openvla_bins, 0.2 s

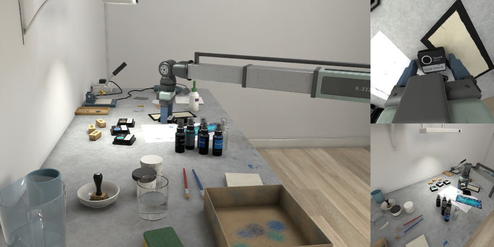R -83 -29 1551, -5 93 36, 21 -34 92, 82. Camera 468, 3 -95 -31

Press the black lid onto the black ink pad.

128 128 128 128 128 128 114
